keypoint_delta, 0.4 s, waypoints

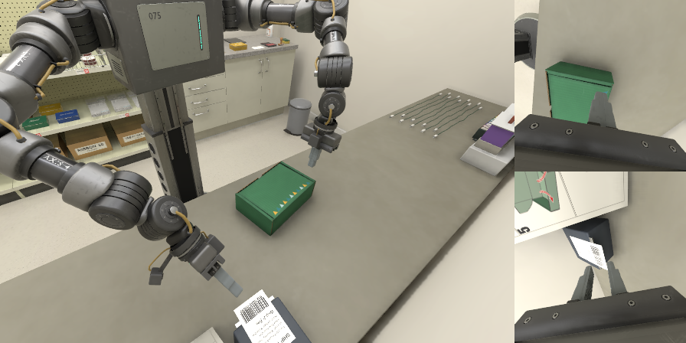R -29 512 204, 67 67 -34, -42 71 57, 26. L 206 484 598, -9 99 -10, 72 0 -69, 0. Camera 630, 3 66 75, 100 -4 0

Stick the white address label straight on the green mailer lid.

R537539478501499502500499502 L500500500
